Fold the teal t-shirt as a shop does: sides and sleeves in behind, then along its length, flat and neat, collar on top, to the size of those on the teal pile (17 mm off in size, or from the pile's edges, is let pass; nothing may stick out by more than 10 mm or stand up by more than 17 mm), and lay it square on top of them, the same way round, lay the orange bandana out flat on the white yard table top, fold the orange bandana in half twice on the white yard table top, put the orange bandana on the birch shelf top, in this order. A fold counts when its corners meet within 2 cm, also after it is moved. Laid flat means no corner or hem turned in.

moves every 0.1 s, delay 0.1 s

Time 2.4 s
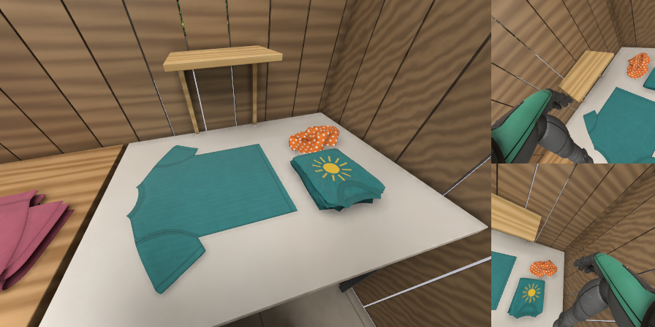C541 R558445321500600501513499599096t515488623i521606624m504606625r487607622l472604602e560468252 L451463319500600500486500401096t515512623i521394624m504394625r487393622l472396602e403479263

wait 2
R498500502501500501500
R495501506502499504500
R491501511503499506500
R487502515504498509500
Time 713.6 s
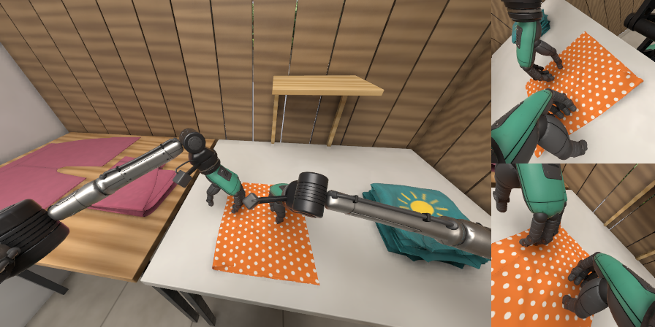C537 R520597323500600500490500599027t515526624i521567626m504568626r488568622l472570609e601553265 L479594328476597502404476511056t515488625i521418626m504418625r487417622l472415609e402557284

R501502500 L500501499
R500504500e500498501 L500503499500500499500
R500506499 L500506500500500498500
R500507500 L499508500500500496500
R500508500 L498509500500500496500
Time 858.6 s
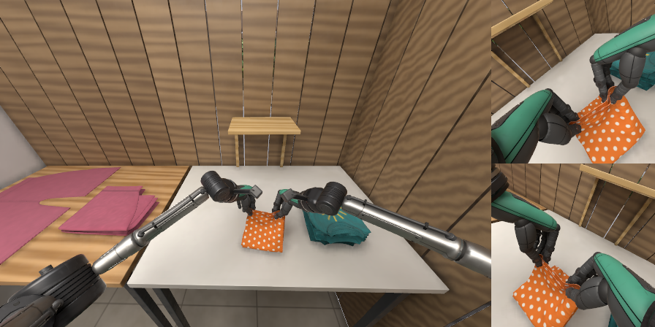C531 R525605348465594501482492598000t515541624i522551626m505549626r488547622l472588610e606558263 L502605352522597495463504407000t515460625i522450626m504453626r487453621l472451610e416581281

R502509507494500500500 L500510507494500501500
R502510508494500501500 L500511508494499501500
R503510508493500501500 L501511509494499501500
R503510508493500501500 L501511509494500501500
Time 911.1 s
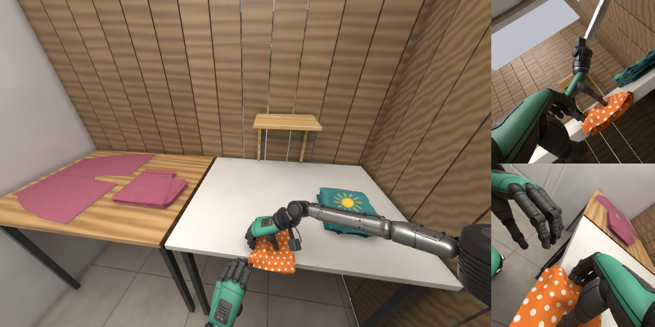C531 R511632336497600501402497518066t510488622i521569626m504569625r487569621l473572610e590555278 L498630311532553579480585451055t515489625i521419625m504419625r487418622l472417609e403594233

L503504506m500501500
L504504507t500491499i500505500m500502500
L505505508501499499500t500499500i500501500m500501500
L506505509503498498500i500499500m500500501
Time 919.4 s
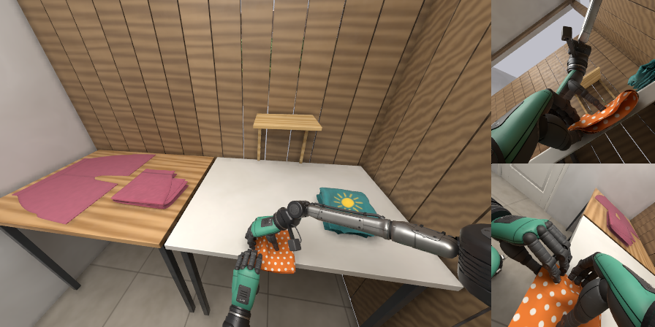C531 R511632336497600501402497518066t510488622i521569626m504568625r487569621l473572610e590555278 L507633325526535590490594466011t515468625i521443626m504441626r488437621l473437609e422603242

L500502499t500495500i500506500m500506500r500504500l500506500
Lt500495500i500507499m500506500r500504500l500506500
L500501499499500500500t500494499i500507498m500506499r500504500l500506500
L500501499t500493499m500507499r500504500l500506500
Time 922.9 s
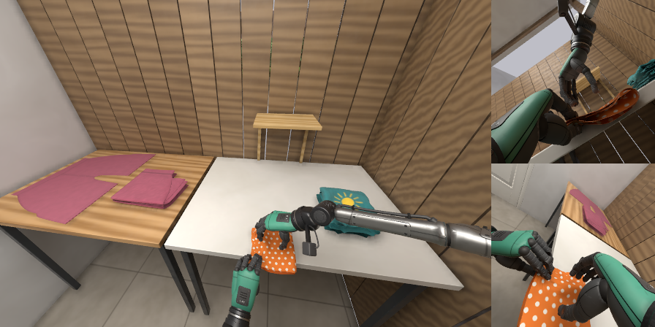C531 R520620333489599507411487543055t516510625i521579625m504582625r487583621l473586609e605544269 L507634324526535590490594466000t517462625i522447626m509448626r488452622l472451610e422603241

R520497491502513505500
R517498491503513505500
R513499490504512505500t500499500
R510500489506512506500
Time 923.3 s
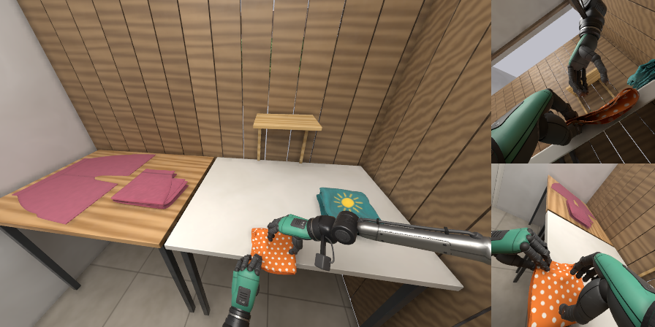C531 R528619330484598512421480558057t515511624i521583625m504583625r487583621l473586609e612541261 L507634324526535590490594466000t517462625i522447626m509448626r488452622l472451610e422603241

R509502488508513507500
R510503487509514508500
R510503487510514508500
R510504487510514507500
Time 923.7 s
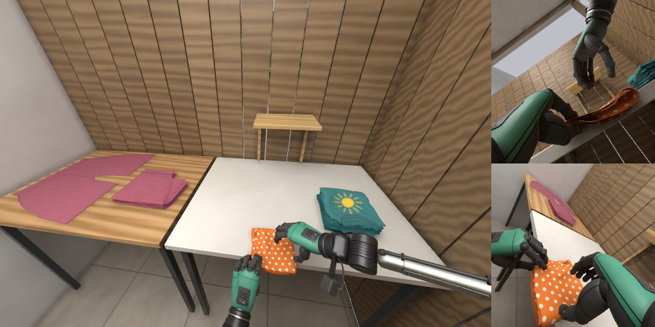C531 R532619325479594525434467568058t515510624i521583625m504583625r487583621l473586609e619553246 L507634324526535590490594466000t517462625i522447626m509448626r488452622l472451610e422603241

R509505487510514507500
R507506487510514507500
R506506487510514507500e490531457
R504506488510514507500
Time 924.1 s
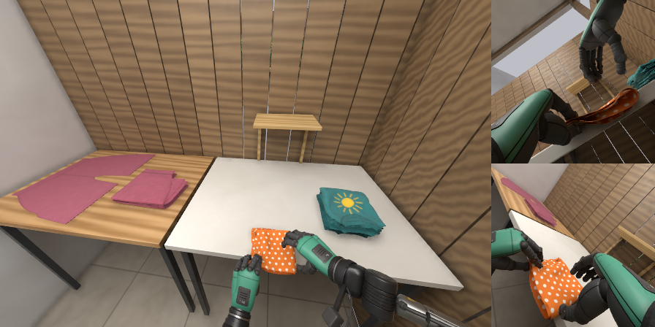C531 R535621320476588542452452573058t515511624i521583625m504583625r487583621l473586609e619567228 L507634324526535590490594466000t517462625i522447626m509448626r488452622l472451610e422603241

R502506490510513507500
R501507491510510507500
R501507493511505506500
R500507495509502504500
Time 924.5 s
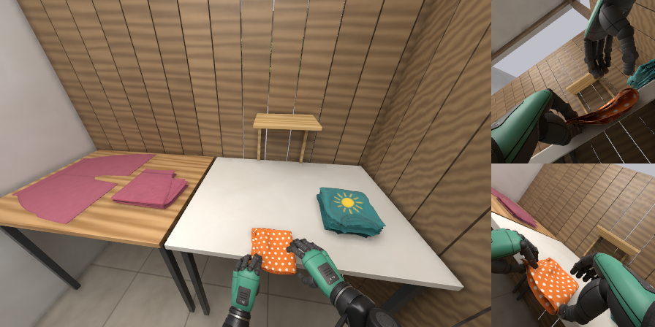C531 R536622316475578557469438572058t515511624i521583625m504583625r487583621l473586609e611579211 L507634324526535590490594466000t517462625i522447626m509448626r488452622l472451610e422603241

R500507496507500502500
R495501499507499502500
R498503498506499502500
R502510495505500502500
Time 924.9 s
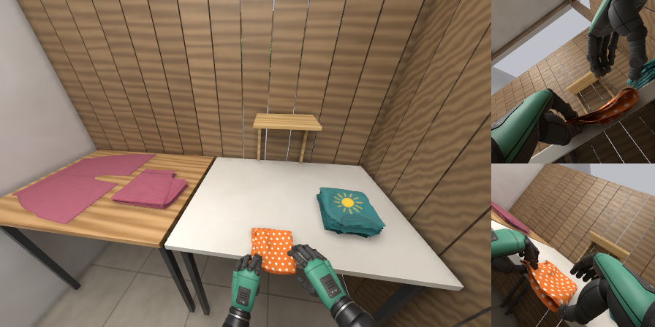C531 R535624315472570566473429565058t515511624i521583625m504583625r487583621l473586609e594591195 L507634324526535590490594466000t517462625i522447626m509448626r488452622l472451610e422603241

R504515492507500503500
R501512494510500504500e435509492
R500511497512499505500e458505501
R500510499510499504500e478504507
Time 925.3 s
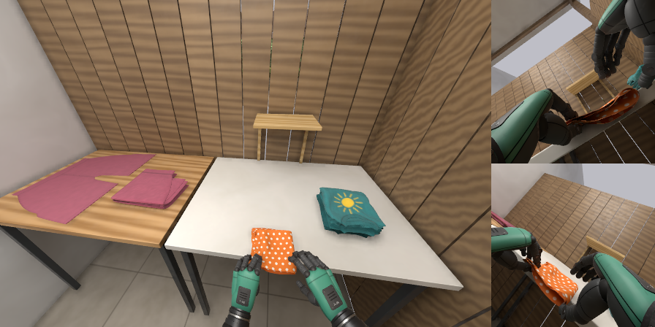C531 R536628313469562572476422557058t515511624i521583625m504583625r487583621l473586609e560599184 L507634324526535590490594466000t517462625i522447626m509448626r488453622l472451610e422603241

R500508500508499503500e489504508
R500508500505498502500e497504507
R500507500504498502500e500503507
R500506501503499502500e503502506
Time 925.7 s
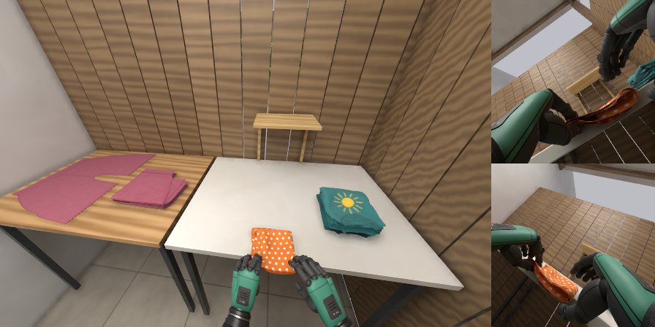C531 R536632312465552578478415547058t515511624i521583625m504583625r487583621l473586609e554600187 L507634324526535590490594466000t517462625i522447626m509448626r488453622l472451610e422603241

R500505501503499501500e504502505
R500505501502499501500e505502505
R500503501502499501500e506502504
R500502501
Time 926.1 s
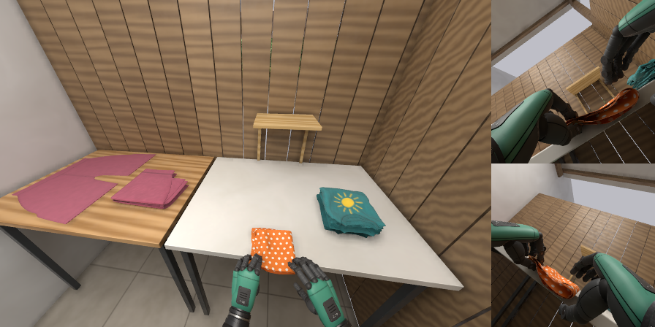C531 R536634313462548579479412543058t515511624i521583625m504583625r487583621l473586609e555601189 L507634324526535590490594466000t517462625i522447626m509448626r488453622l472451610e422603241

hold
hold
R500500500t500501500i500499500r500499500l500499500
R500501500501500500500t500503500l500498500
R500503500503500501500t500508500i500497500m500499500e502501504
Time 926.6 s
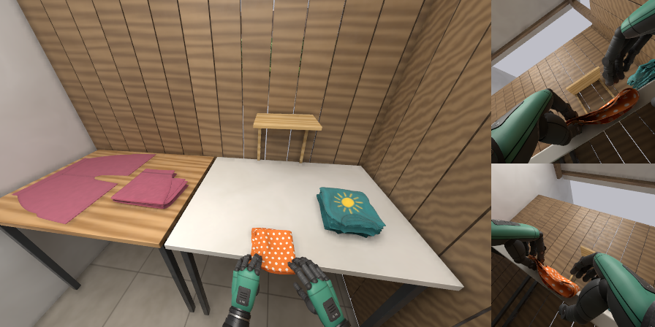C531 R536634313462547580480412542058t515511624i521583625m504583625r487583621l473586609e556601189 L507634324526535590490594466000t517462625i522447626m509448626r488453621l472451610e422603241

R499503501504500502500t500502500i500499500m499500500e503502506
R498502503504499502500t500499500m500498500
R498501504503499502500e502503508
R497501505503500502500e502503508
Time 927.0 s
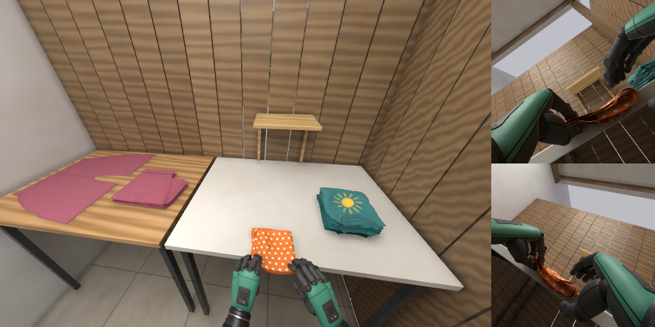C531 R536636313460542582481409538053t515514624i521581625m504583625r487582621l473584609e556602192 L507634324526535590490594466000t517462625i522447626m509448626r488453622l472451610e422603241

R497502506503500502500e502503509
R496501507504500502500e502504510
R496500507504500502500e502503511
R497501507503500501500e502503511
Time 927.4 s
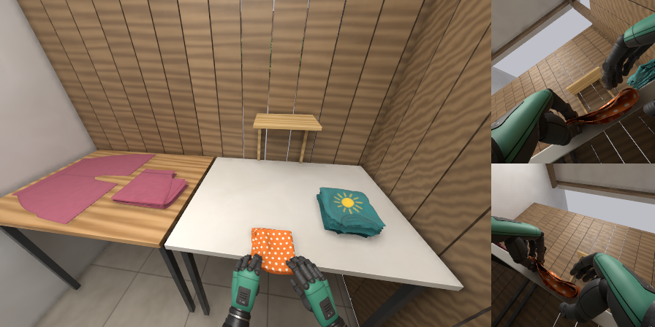C531 R535636316459537583484407533053t515513624i521581625m504582625r487582621l473584609e557603195 L507634324526535590490594466000t517462625i522447626m509448626r488453621l472451610e422603241

R498500507503499501500e503503511
R498501507504499502500e503504511
R499501507504500502500e503503511
R499500507504500502500e503502511
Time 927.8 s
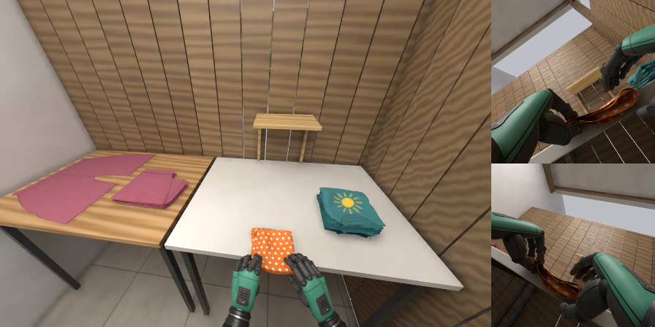C531 R533636319458532585486405529053t515513624i521581625m504582625r487582621l473584609e558605200 L507634324526535590490594466000t517462625i522447626m509448626r488453621l472451610e422603241

R499500506503500501500e504501510
R500500505503500501500e504502509
R501500504502500501500e506501507
Re506500505
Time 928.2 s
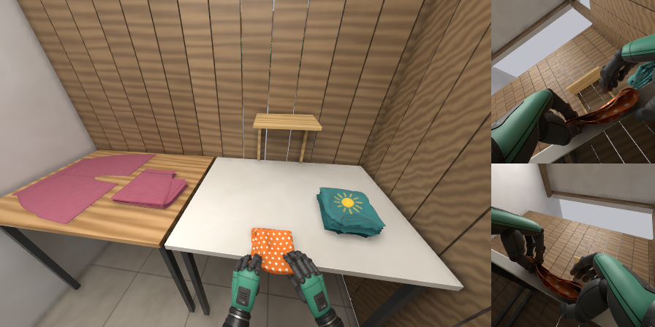C531 R533636321457527586488404524053t515513624i521581625m504582625r487582621l473584609e560605204 L507634324526535590490594466000t517462625i522447626m509448626r488453621l472451610e422603241

hold
R500500500
hold
hold
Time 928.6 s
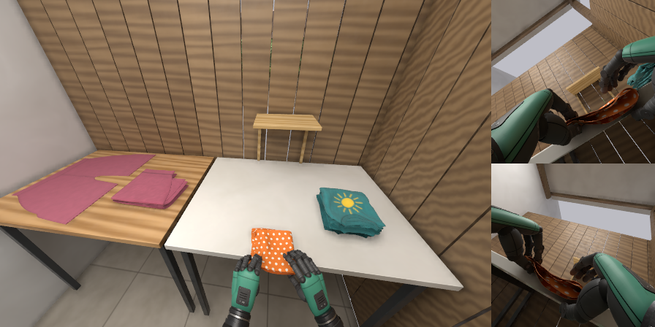C531 R533636322457526586488403523053t515513624i521581625m504582625r487582621l473584609e561605205 L507634324526535590490594466000t517462625i522447626m509448626r488453621l472451610e422603241

Rt500505500i500495500m500496500r500495500l500495500
R500499500e506500499
R501498499t500505500i500495500m500495500r500495500l500495500e509500499
R501498499t500504500i500495500m500496500r500495500l500495500e509499499
R501498499t500503500i500495500m500496500r500495500l500495500e507499499
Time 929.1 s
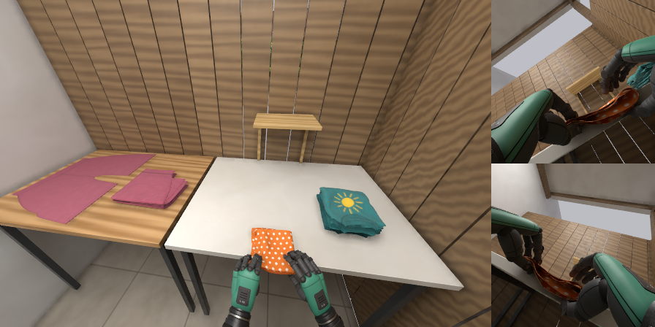C531 R533635322457526586488403523044t515518624i521576625m504577625r487577621l472578609e563605205 L507634324526535590490594466000t517462625i522447626m509448626r488453621l472451610e422603241

R500498499t500503500i500495500m500496500r500495500l500495500e507499499
R500498498t500503500i500495500m500496500r500495500l500495500e507499498
R501498498t500504500i500495500m500496500r500495500l500495500e506498498
Ri500495500m500496500r500495500l500495500
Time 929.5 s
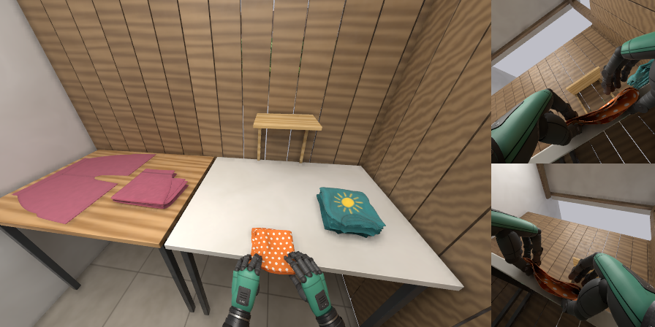C531 R534634321457526586488403523034t515521624i521570625m505572625r487571622l472572609e566605204 L507634324526535590490594466000t517462625i522447626m509448626r488453621l472451610e422603241

R500498499t500504500i500495500m499496500r500495500l500495500
R500498499t500504500i500495500m499496500r500495500l500495500
Rt500504500i500495500m500496500r500495500l500495500
R501499499t500504500i500495500m500496500r500495500l500495500
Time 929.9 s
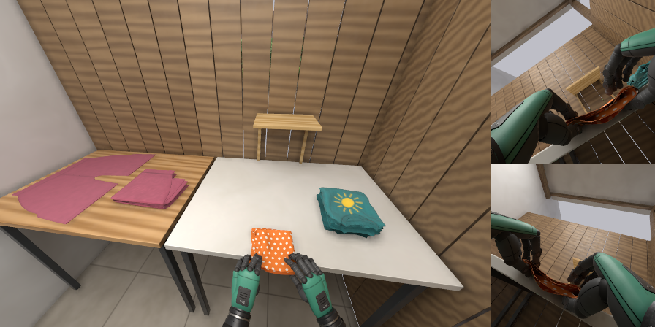C531 R534634320457526586488403523024t515526624i521563625m504567625r487564622l472565609e567604203 L507634324526535590490594466000t517462625i522447626m509448626r488453621l472451610e422603241

Rt500504500i500495500m500496500r500495500l500495500
Rt500504500i500495500m500496500r500495500l500495500
R500500500t500504500i500495500m500496500r500495500l500495500
Rt500505500i500494500m500496500r500495500l500495500
